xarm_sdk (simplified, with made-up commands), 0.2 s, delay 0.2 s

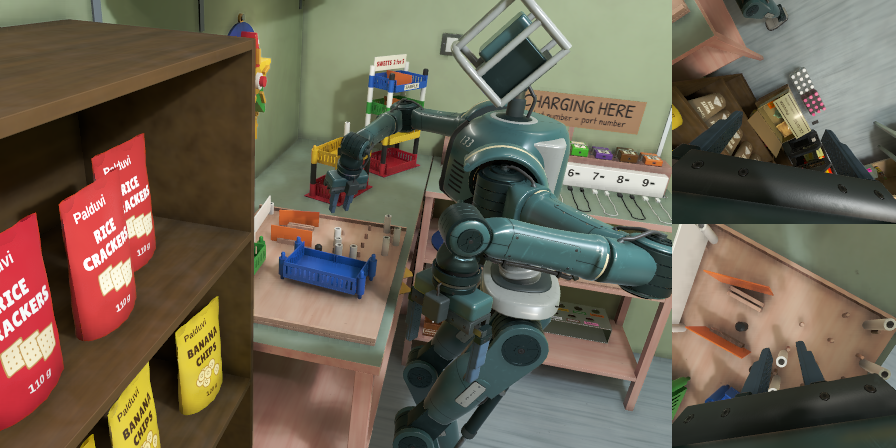R 436 -170 939, 19 -22 -96, -75 -66 1, 34. L 121 559 1044, 1 0 -100, -79 61 -1, 110. Base. Camera 156 1295 1580, 17 -89 -42, -97 -22 7
right.set_servo_cartesian([436.4, -170.3, 938.8, 179.5, -16.9, -48.7])
right.set_gripper_position(262)
left.set_servo_cartesian([120.8, 558.8, 1043.9, -179.6, 0.1, -127.3])
left.set_gripper_position(850)
base.move(0.0, 0.0, 0.0)

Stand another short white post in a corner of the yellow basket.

right.set_servo_cartesian([431.7, -145.4, 918.9, 179.4, -16.5, -48.9])
left.set_servo_cartesian([120.7, 558.6, 1044.0, -179.5, 0.1, -127.3])
base.move(-0.1, -0.1, 0.0)
